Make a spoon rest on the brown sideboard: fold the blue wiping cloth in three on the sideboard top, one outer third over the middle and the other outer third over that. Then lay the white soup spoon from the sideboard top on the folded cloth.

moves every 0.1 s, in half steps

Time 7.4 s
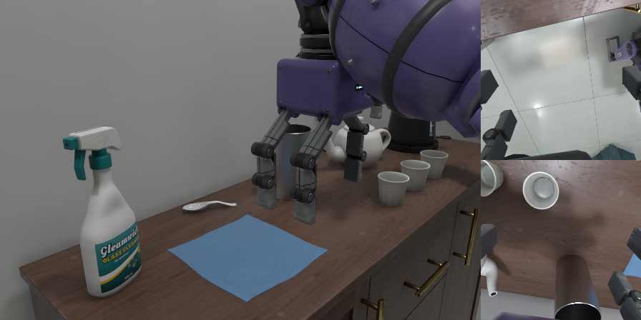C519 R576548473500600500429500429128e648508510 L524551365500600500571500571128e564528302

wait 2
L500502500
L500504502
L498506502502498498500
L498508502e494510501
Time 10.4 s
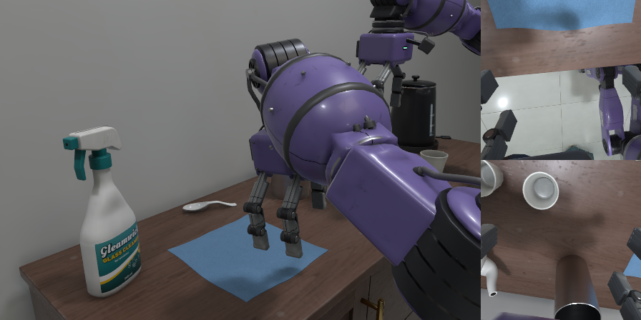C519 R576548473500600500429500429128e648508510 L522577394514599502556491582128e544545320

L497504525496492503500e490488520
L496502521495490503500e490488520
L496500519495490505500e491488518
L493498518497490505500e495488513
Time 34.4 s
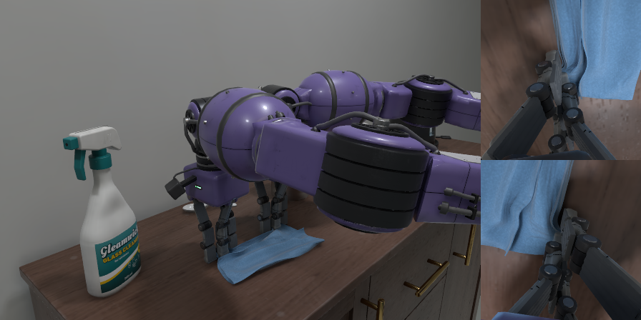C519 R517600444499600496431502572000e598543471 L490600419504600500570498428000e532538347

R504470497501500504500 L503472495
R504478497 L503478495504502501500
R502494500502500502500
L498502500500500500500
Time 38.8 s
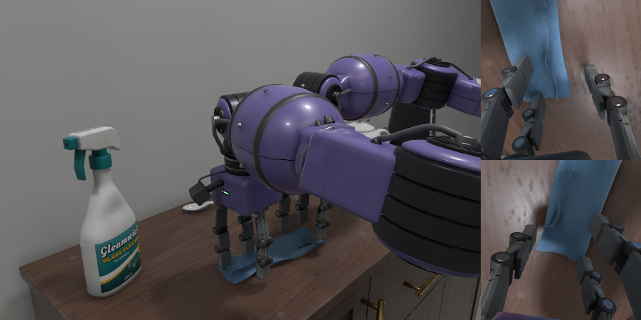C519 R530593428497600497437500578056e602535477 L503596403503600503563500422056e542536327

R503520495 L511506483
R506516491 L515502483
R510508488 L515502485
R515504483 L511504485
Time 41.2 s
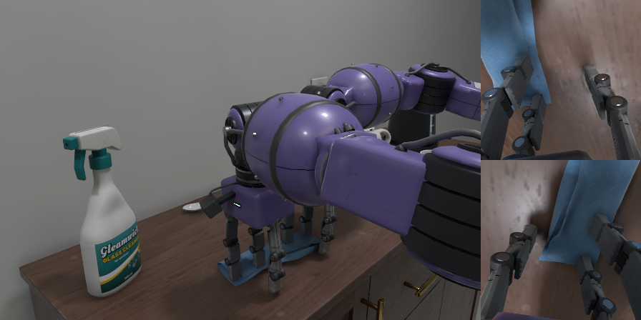C519 R532598425496600497437500578056e602537478 L507598397504600503563500422056e545536321

R500494500 L500492500
R502482502 L500480500
R502470502 L498470500
R505462503 L494464499
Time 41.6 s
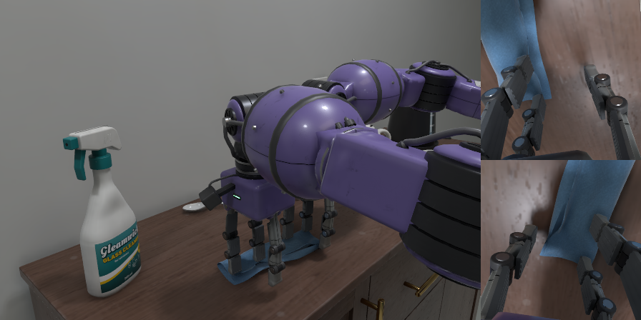C519 R533594425496600497437500578056e602535478 L507594397504600503563500422056e545536322

R505464505 L492464502
R503478504 L496478503
L498494500
R500500500
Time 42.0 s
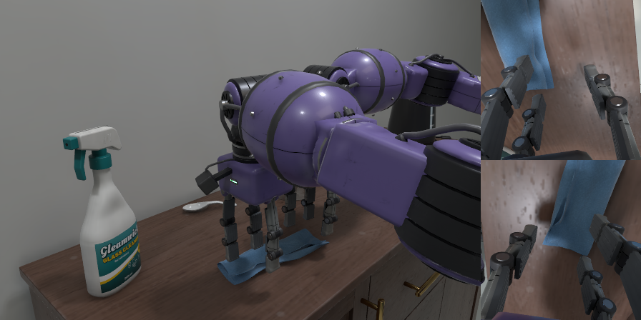C519 R533589426496600497437500578056e603533478 L506589397504600503563500422056e545535322

hold
R503494504500500500497 L499498504500502500497
R517466513 L493490528500504500500
R533434524502500500493e528456525 L487482558500508502494
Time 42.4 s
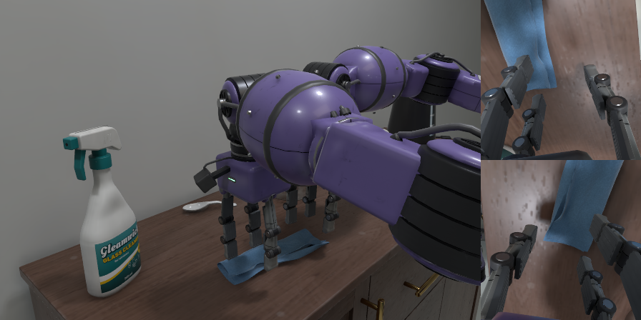C519 R535586427497600497437500578056e605531480 L505588400504600503562500421056e543535325

R546426535e538448535 L479480588498514502500
R555434542502500498488e542460545 L473484608498518502491e451494600
R558450545 L472492620498518502500
R558460545499500496496 L470496623499518504496
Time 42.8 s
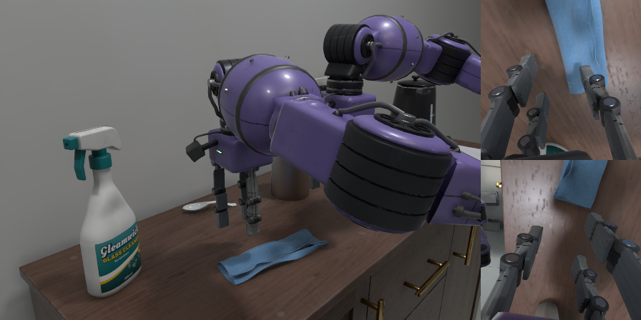C519 R546571436496600498437499578044e614522489 L500584422503600502552500414046e533535346

R560464543501500496500 L470500623501518504500
R558466543502500498496 L468498623501518504496
R558466543502500498500 L468498625501520504500e490498631
R561468547501500496494 L470500624501520504497e500496639
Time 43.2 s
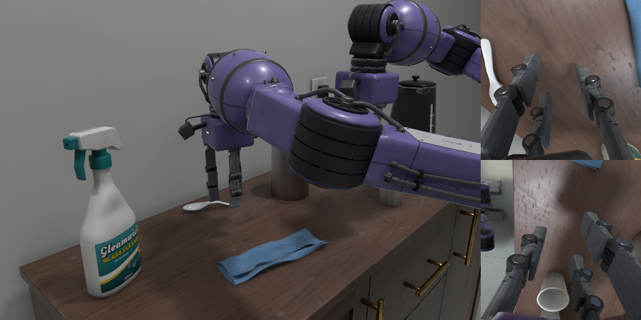C519 R559563446498600499437499578036e624518499 L493584450502600501538500408038e528535374

R563468546 L470502621501518504500e510504639
R565472548501500496496 L471510608499516504500e523510634
R560480545 L482520571501510504500
R553490538 L492528530501506504500
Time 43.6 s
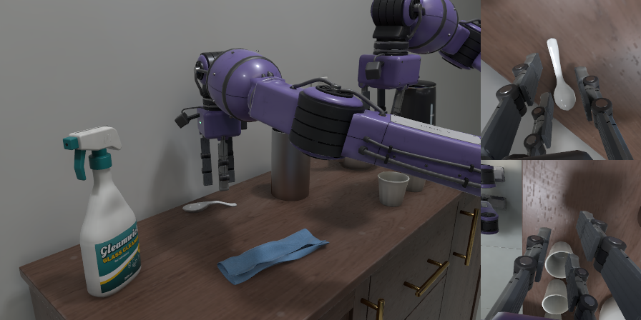C519 R573557456499600500437500578026e637516508 L488586472501600500528499404035e532537402

R529498521 L493520506
hold
R500502500
L500500498
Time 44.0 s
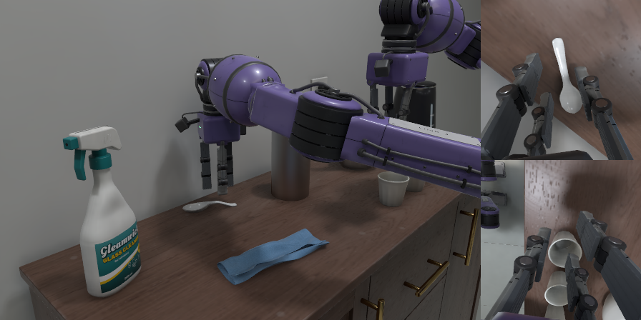C519 R577557459500600500437500578026e641516511 L487589473500600500526500404035e532538403

L500500502502498500500
L500500520505492503500
L500500541507484505500
L504498558507478507500
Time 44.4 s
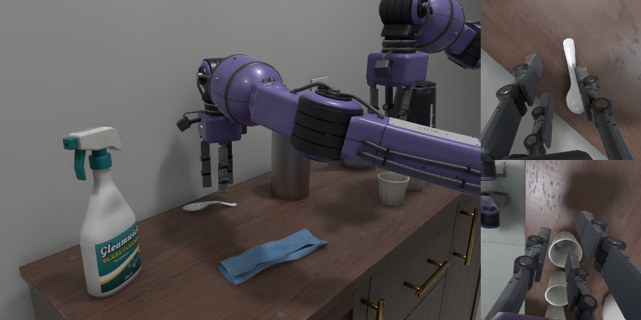C519 R577557459500600500437500578026e640516511 L487589478498600503532503405035e533539405

L503498565510474508500
L501498567512474508500
L499500566514476507500
L501500567514476507500
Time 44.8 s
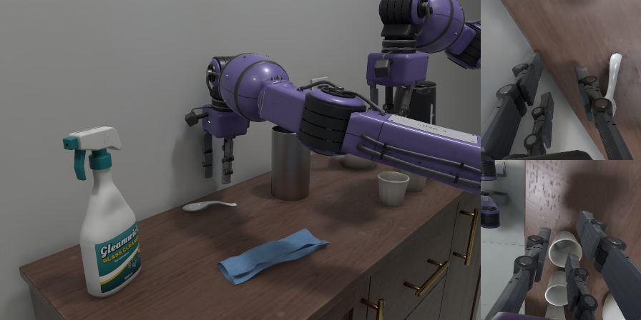C519 R577557459500600500437500578026e640516511 L488588490492599509548512413035e537539415

L501500565511476506500
L501498557511478504500
L502500549511484504500
L502500540507496503500
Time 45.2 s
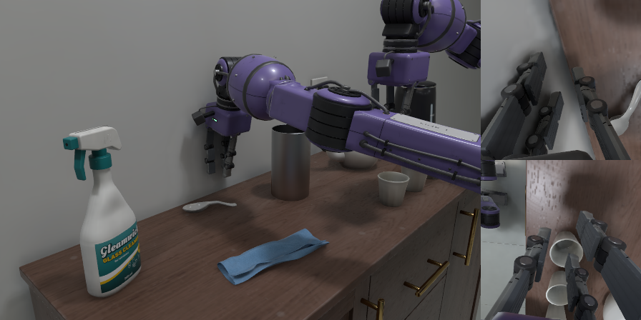C519 R578557458500600500437500578026e640516511 L487588501486598516565521427027e540541422

hold
hold
L506500529498512500500
hold
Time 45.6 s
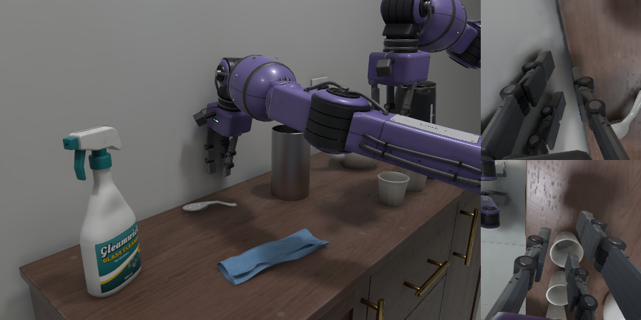C519 R578557458500600500437500578026e640516511 L487588502484597518568524430025e539541420

hold
hold
hold
hold
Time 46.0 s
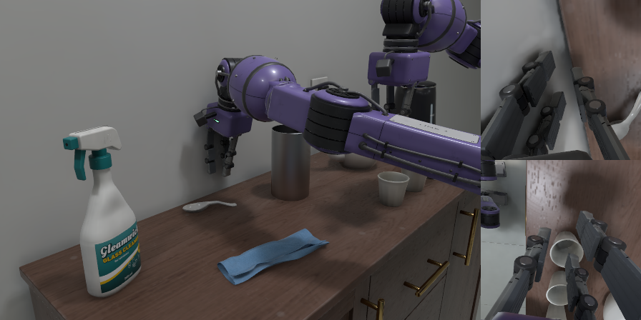C519 R578557458500600500437500578026e640516511 L487588502484597518568524431026e539541420

hold
hold
hold
hold
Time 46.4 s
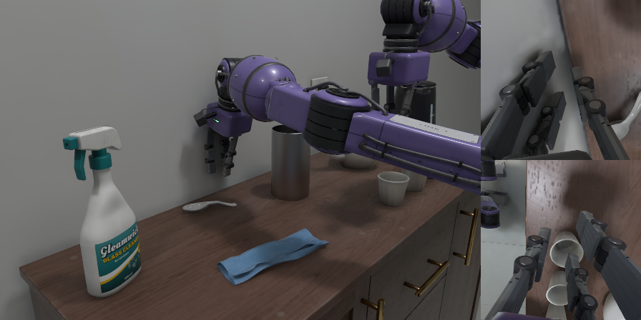C519 R578557458500600500437500578026e640516511 L487588502484597518568524431026e539541420

hold
hold
hold
hold
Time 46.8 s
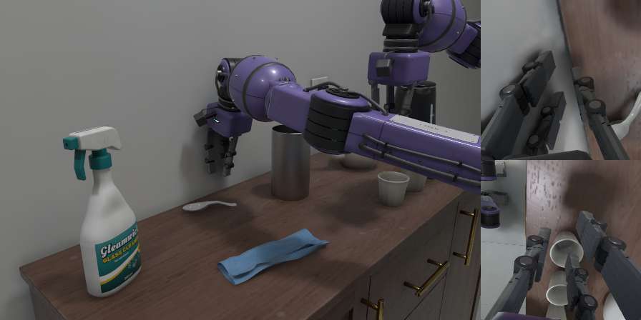C519 R578557458500600500437500578026e640516511 L487588502484597518568524431026e539541420

hold
hold
hold
hold
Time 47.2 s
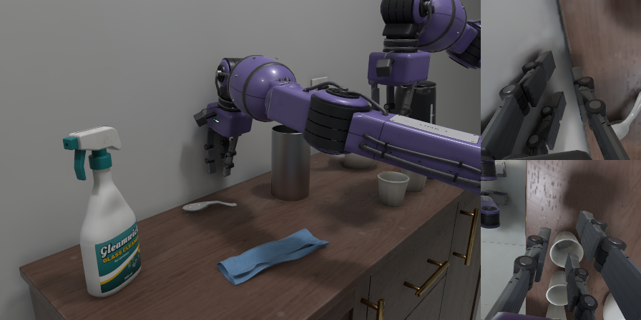C519 R578557458500600500437500578026e640516511 L487588502484597518568524431026e539541420

hold
hold
hold
hold
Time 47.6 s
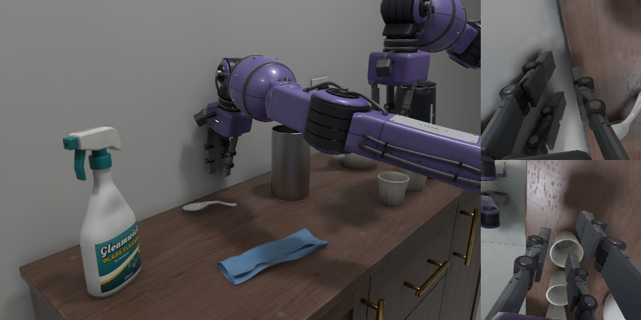C519 R578557458500600500437500578026e640516511 L487588502484597518568524431026e539541420

hold
hold
L506500499496524499500e497488495
L506500468496536499500
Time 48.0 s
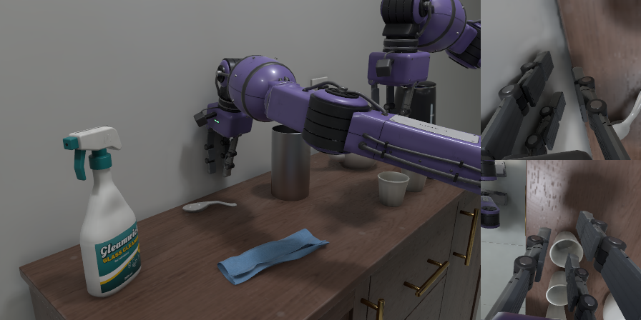C519 R577557458500600500437500578026e640517511 L488589501484597520565525428030e537540416

L499498435492538500500
R500498498 L498498411494536499500
L499498406498536498500
L500502410497534496500
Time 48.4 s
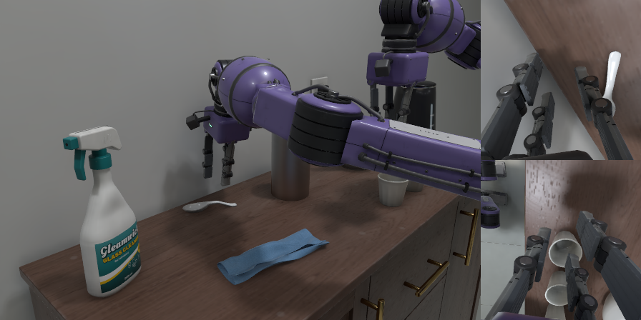C519 R577557458500600500437500578026e640517511 L487588485489597521543524413035e530539397

L500502422498530498500
L501500434500524498500
L500498461500514498500
hold
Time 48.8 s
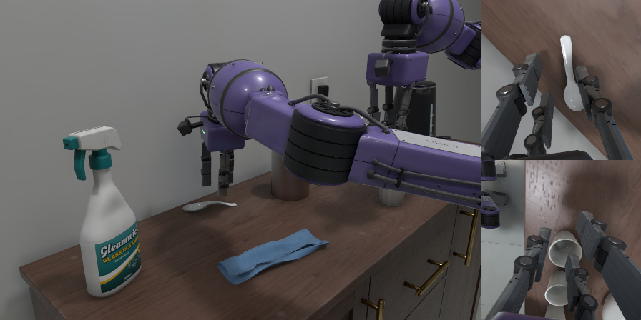C519 R577557459500600500437500578026e640517511 L487588472493597522528524407035e527539383

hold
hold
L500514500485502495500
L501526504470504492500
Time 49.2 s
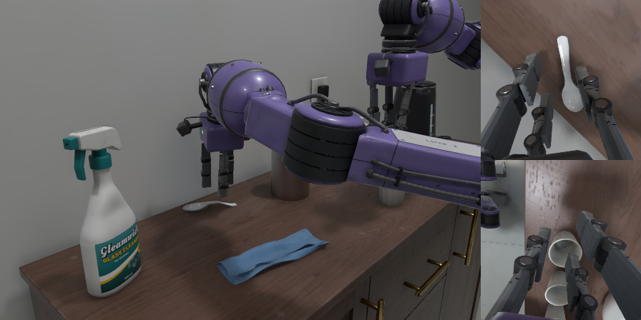C519 R577557458500600500437500578026e640517511 L487589472495598518527518406035e528540386

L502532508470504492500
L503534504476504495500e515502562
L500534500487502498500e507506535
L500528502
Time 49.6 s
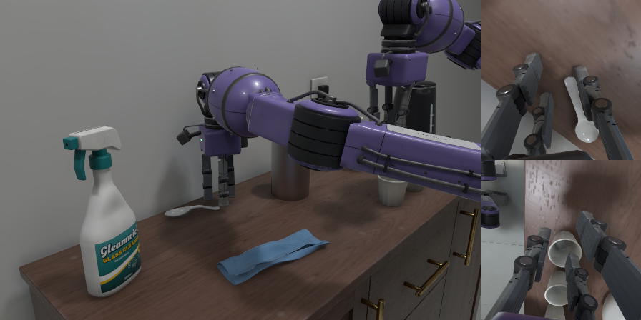C519 R577557459500600500437500578026e640517511 L488597473500600500525500403035e531541400

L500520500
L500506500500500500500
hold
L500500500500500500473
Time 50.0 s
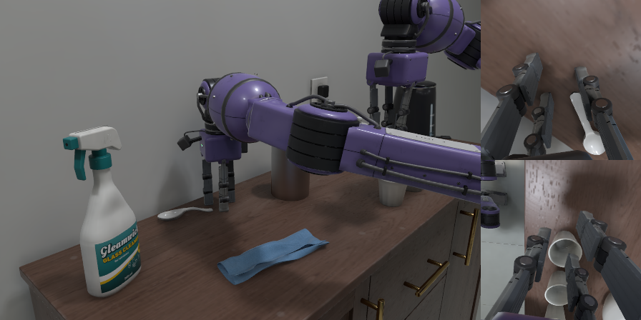C519 R577557459500600500437500578026e640517511 L488599473500600500525500403035e530542400

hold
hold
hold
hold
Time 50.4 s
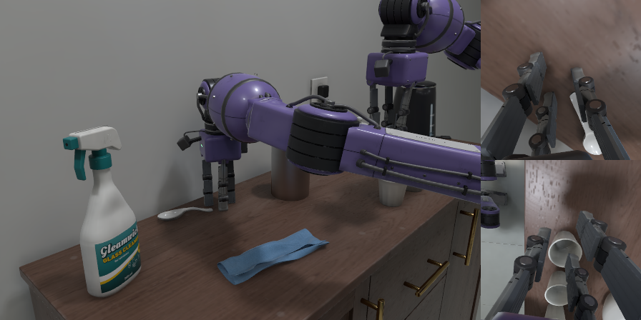C519 R577557459500600500437500578026e640517511 L488599473500600500525500403026e530542400

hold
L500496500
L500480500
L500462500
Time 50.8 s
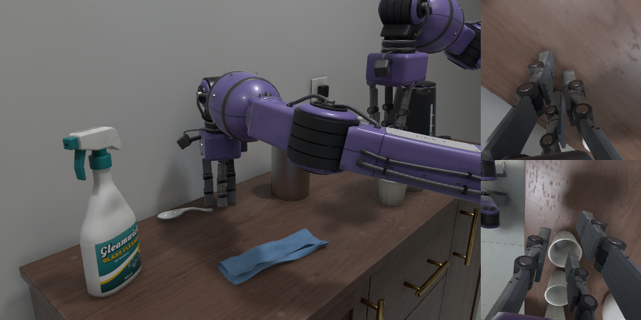C519 R577557459500600500437500578026e640517511 L488598473500600500525500403006e530542400

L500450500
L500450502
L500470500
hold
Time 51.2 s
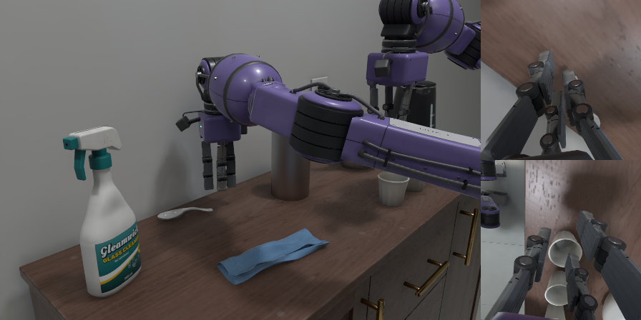C519 R577557459500600500437500578026e640517511 L488588473500600500525500403006e532538402

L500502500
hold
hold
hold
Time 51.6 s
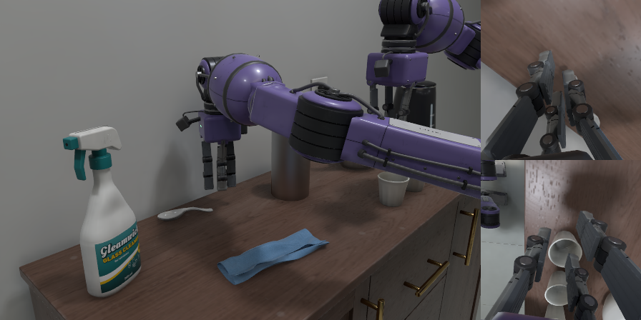C519 R577557459500600500437500578026e640517511 L488588473500600500525500403006e532538402

L483502489502494502528
L467506480507486503500
L455508470509482502500
L453508469509482502500e491500477
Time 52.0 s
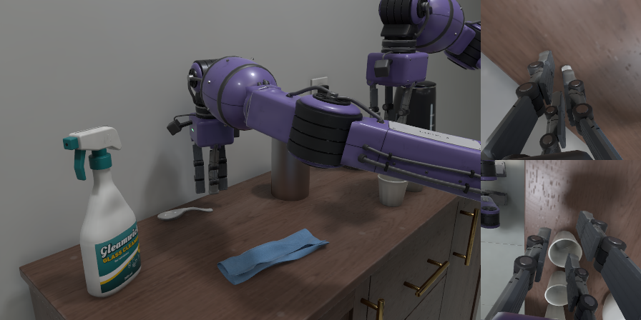C519 R577557459500600500437500578026e640517511 L482589469498600504533504406009e530539398

L458506474507482503500
L467504480507486503500
L481504488
hold
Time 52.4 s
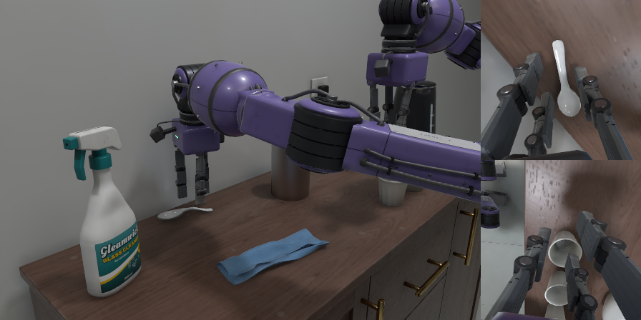C519 R577557459500600500437500578026e640517511 L474590464496600508543509410034e529540394

L500500502
hold
L500502500
L500520502498502498500
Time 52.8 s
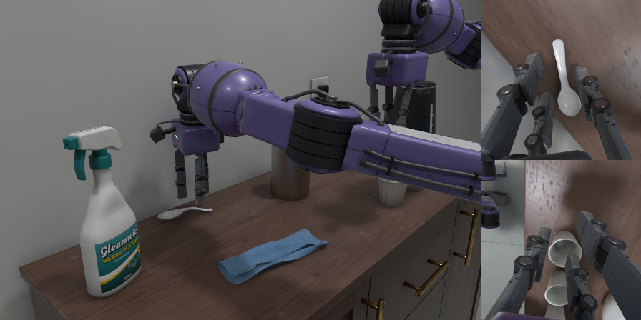C519 R577557459500600500437500578026e640517511 L474590464496600508542509410034e529540394

L500538502496506499500
L500542502496506499500
L500534500
L500518500
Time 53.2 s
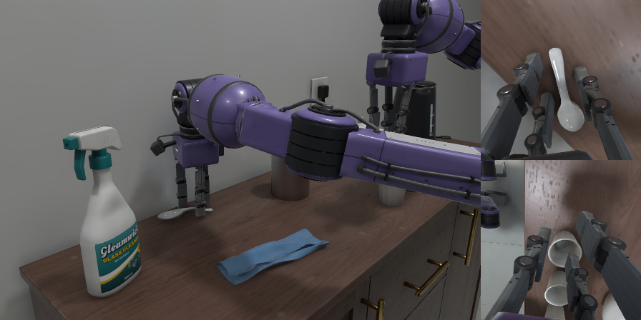C519 R577557459500600500437500578026e640517511 L474599465498600505539506408034e529544396

hold
L500502500500500500474
hold
hold
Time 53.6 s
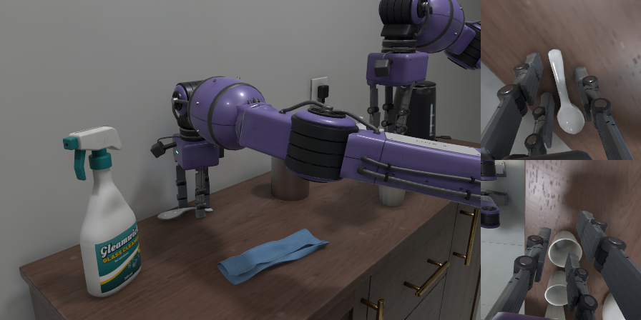C519 R577557459500600500437500578026e640517511 L474599465498600506539506408034e529544396

hold
hold
hold
hold
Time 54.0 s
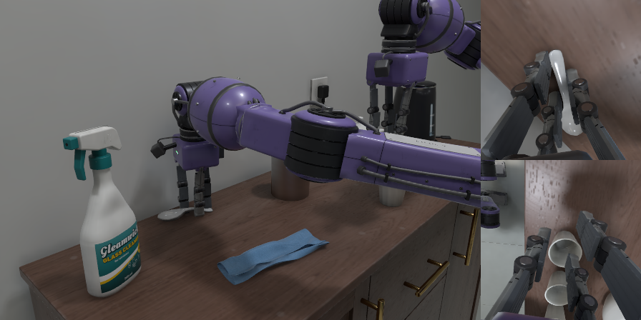C519 R577557459500600500437500578026e640517511 L474599465498600506539506408013e529544396

hold
L500480500
L500460500
L502448500
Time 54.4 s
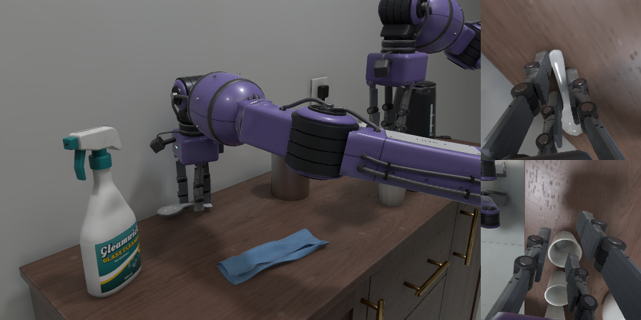C519 R577557459500600500437500578026e640517511 L474595465498600506539506408013e529542396

L500450500
L500470500
L500490502
L500500500
